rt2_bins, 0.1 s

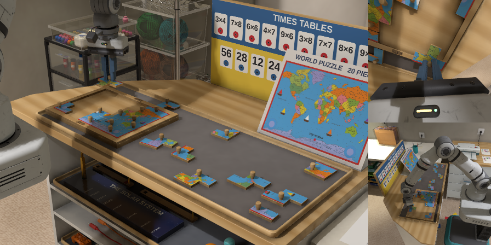R 556 196 82, -1 0 -100, -48 88 0, 11. Base. Camera -355 -1034 667, 63 64 -44, 71 -71 0

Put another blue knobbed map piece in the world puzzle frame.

0 129 128 121 128 128 128 240 128 128 128
